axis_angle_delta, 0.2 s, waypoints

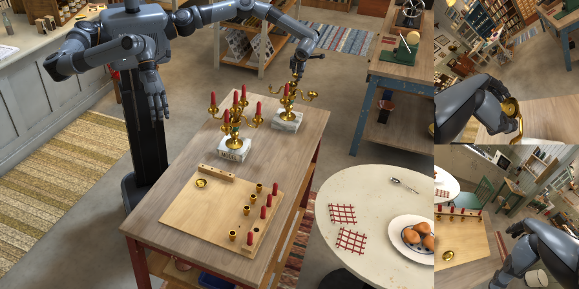R 607 -25 424, 0 0 -100, 100 0 0, 96, tips 17 -13 122, 29 106 123, 6 107 125, -18 107 121. L 276 744 240, -3 0 -100, 96 -28 -3, 45, tips 16 -13 123, 26 -75 125, 6 -75 124, -14 -43 56. Base. Camera 1778 -230 1205, -73 26 -63, 34 94 0

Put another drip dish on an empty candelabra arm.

right position: 0.0 0.0 0.0; thumb: 0.0 0.0 0.0
left position: 0.0 0.0 -0.8; rotation: -0.22 -0.05 -0.97 0.8; gripper: 3.1; thumb: 0.1 -1.3 -0.1; index: -0.1 0.7 -0.1; middle: 0.0 0.6 -0.1; ring: 0.0 0.1 0.0
base: 0.0 0.0 0.0
